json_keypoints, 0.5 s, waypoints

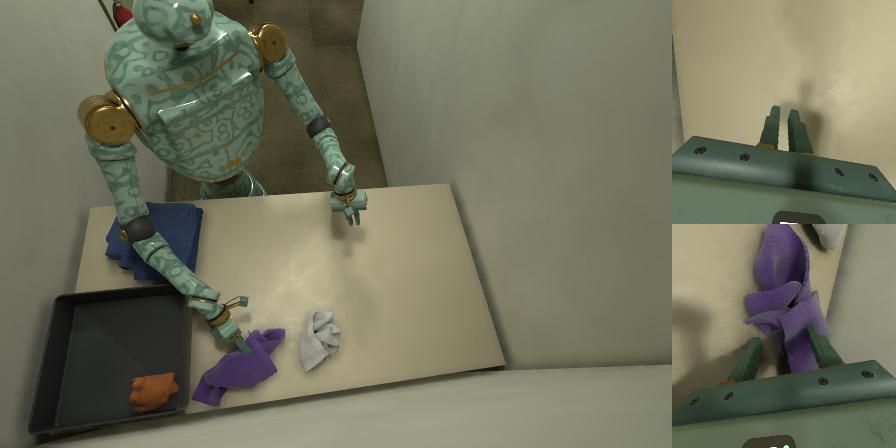R 612 -330 41, 70 0 -71, 71 0 70, 62. L 561 182 179, 43 4 -90, -67 -65 -35, 13. Base. Camera 808 -260 1186, -25 35 -90, 67 74 10
{"right": {"points": [527.9, -330.1, 126.6, 583.0, -330.4, 12.4, 641.3, -330.1, 69.8]}, "left": {"points": [509.4, 176.6, 287.5, 550.1, 171.1, 173.5, 572.1, 192.5, 185.0]}, "base": [0.0, 0.0, 0.000]}

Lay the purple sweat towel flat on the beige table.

{"right": {"points": [527.3, -330.2, 126.0, 586.7, -330.5, 16.0, 636.4, -330.3, 65.0]}, "left": {"points": [509.5, 176.8, 287.4, 550.1, 171.3, 173.5, 572.1, 192.6, 185.0]}, "base": [-0.1, -0.2, 0.000]}
